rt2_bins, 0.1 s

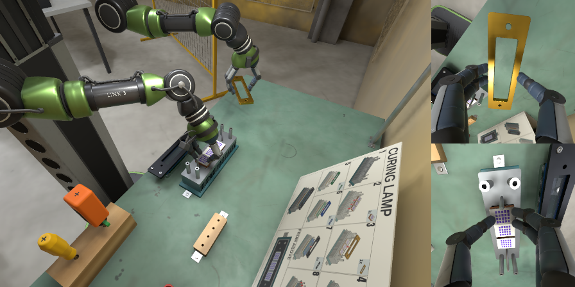R 424 -60 93, -1 1 -100, -94 35 1, 27, tips 0 -22 144, 12 22 146, -12 22 146. L 497 222 162, -2 -1 -100, 93 36 -2, 44, tips 0 31 145, 12 -31 146, -12 -31 146. Base. Camera 543 -471 622, -13 66 -74, 98 20 1

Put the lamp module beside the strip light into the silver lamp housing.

0 128 129 126 128 128 128 231 128 128 128 128 128 128 128 128 128 128 128 128 128 128 128 195 128 128 128 128 128 128 128 128 128 128 128 128
